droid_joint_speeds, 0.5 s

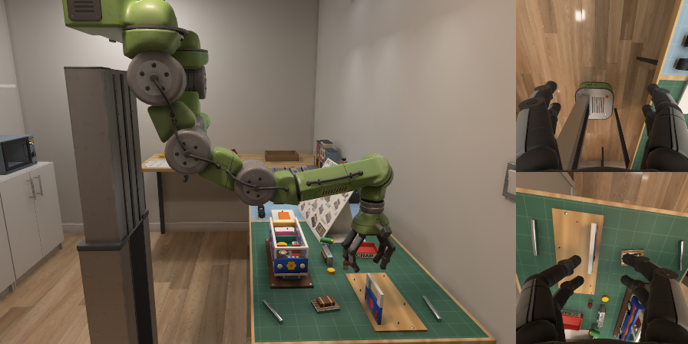R joints -5 20 29 51 137 124 -47, 594 -149 951, -1 0 -100, -99 -15 1, 59, tips 18 -38 146, 18 38 147, -18 38 146, -18 -38 147. L joints 92 -22 57 81 70 -159 158, 68 549 1005, 0 -1 -100, 100 1 0, 126, tips 18 74 147, 18 -74 147, -18 -74 147, -18 74 147. Torso joints 841. Base. Camera 273 -978 1407, 3 97 -24, 100 -3 0

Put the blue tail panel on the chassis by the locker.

[0.07, 0.22, -0.22, -0.15, 0.13, -0.22, 0.28, 0.53, 0.000, 0.000, 0.000, 0.000, 0.000, 0.000, 0.000, 0.000, 0.000, 0.000, 0.000, 0.000, 0.00, 0.00, 0.00, 0.00, 0.00, 0.00, 0.00, 0.00, 0.000, 0.000, 0.000, 0.000, 0.000, 0.000, 0.000, 0.000, 0.000, 0.000, 0.000, 0.000, 0.000, 0.000, 0.000, 0.000]
